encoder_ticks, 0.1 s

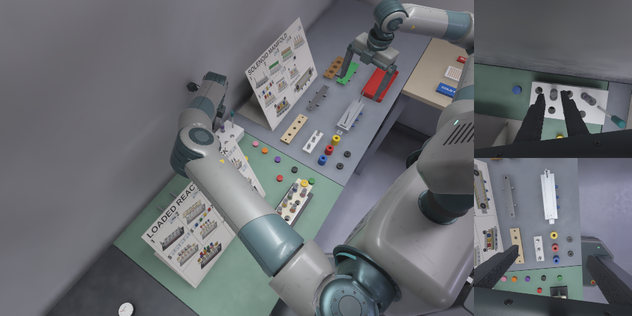R joints 101 81 -82 129 -77 103 -36, 405 -433 323, 0 0 -100, -100 8 0, 128. L joints 95 -1 -117 59 -82 69 -96, 749 -30 138, 16 7 -99, 42 -91 0, 30. Torso joints 810. Base. Camera 153 405 1095, 38 -37 -85, -71 -70 -1
3202,2972,1111,3519,1176,3224,1642,128,3131,2035,722,2718,1121,2830,960,30,810,0,0,2048

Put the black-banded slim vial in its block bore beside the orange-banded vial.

3202,2972,1111,3519,1176,3224,1642,128,3103,2028,713,2701,1107,2812,959,30,810,0,0,2048
